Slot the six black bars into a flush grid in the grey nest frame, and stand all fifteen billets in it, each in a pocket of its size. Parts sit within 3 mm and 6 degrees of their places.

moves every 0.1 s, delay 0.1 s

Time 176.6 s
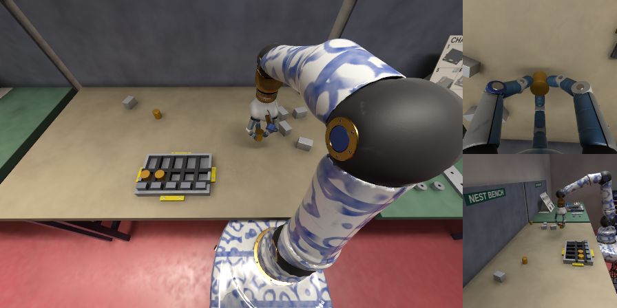C555 R516610354500600500410500543026t500479646i518510646m482511646e532526277 E500555

R443499472
R442500472
R442501473
R442502473500500501500
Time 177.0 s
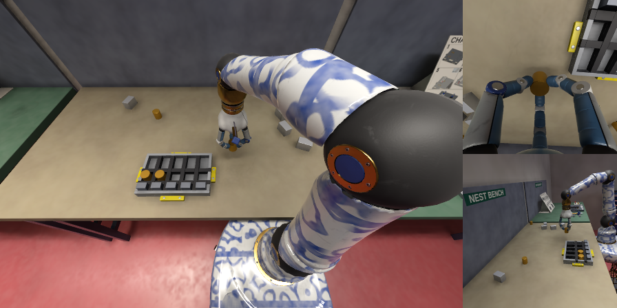C555 R492610342500600500410500543026t500479646i518510646m482511646e530525274 E500555

R442502473
R443503473
R443504473
R444505473500499501500
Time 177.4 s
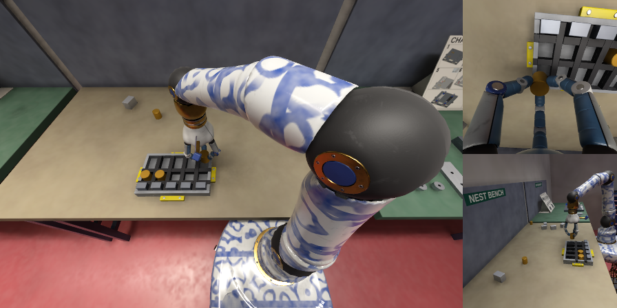C555 R467612330500600500410500543026t500479646i518510646m482511646e525526277 E500555

R452506477
R461507481
R471507486
R480507490
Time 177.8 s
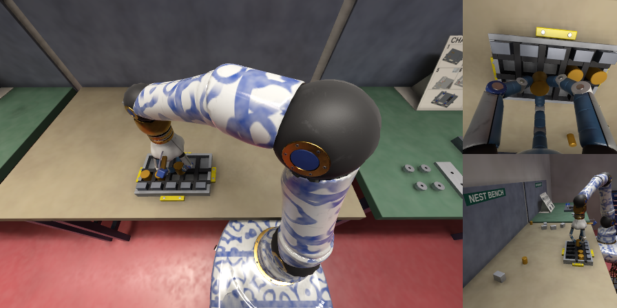C555 R451615322500600500409500543026t500479646i518510646m482511646e518529283 E500555

R488505495
R495504498
hold
hold
